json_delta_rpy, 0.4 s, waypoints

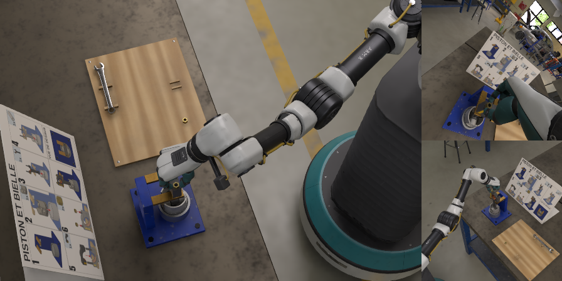R 729 -324 231, 0 0 -100, 81 -59 0, 7, tips 16 31 125, 16 61 125, 7 45 70, -10 41 62, -21 40 56. Base. Camera 1172 132 1751, -34 -28 -90, -67 74 3

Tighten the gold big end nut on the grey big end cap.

{"arm": {"position": {"x": -0.1, "y": -0.1, "z": 0.2}, "grip": 0.00, "thumb": {"thumb_x": -13.2, "thumb_y": 5.8, "thumb_z": -0.4}, "index": {"index_x": 12.2, "index_y": -5.3, "index_z": -0.4}, "middle": {"middle_x": 0.0, "middle_y": -0.1, "middle_z": -0.8}, "ring": {"ring_x": 0.0, "ring_y": 0.0, "ring_z": 0.2}, "little": {"little_x": 0.0, "little_y": 0.1, "little_z": -0.4}}}
